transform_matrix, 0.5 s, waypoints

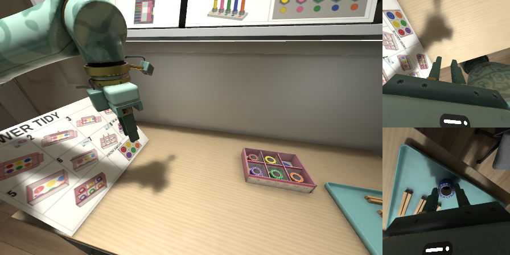R 475 -676 837, 1 0 -100, -74 -67 0, 39. L 440 213 1056, 1 -1 -100, -56 -83 0, 24. Base. Camera 224 18 1238, 82 17 -55, 21 -98 0
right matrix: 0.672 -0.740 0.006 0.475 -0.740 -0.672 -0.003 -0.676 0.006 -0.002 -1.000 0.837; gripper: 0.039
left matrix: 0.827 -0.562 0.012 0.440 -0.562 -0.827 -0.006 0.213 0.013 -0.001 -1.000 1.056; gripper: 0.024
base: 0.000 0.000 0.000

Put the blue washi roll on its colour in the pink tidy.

right matrix: 0.672 -0.740 0.006 0.484 -0.740 -0.672 -0.003 -0.655 0.007 -0.002 -1.000 0.890; gripper: 0.000
